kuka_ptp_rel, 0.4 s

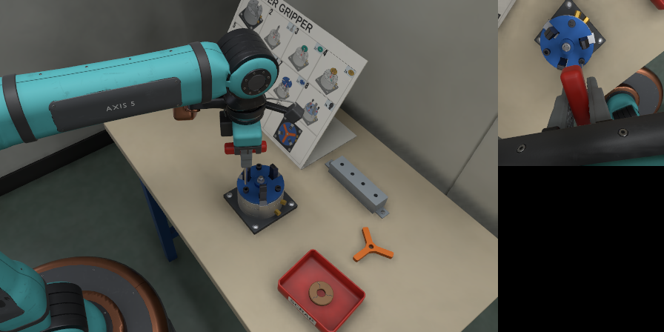R joints 4 -10 104 0 86 -162, 551 -32 197, 0 0 -100, -37 -93 0, 17. Camera 324 -507 840, 27 55 -79, 90 -44 0

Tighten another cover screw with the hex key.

PTP_REL {A1 0.07, A2 -0.02, A3 0.69, A4 -0.01, A5 -0.63, A6 0.13}
GRIP(0.0)
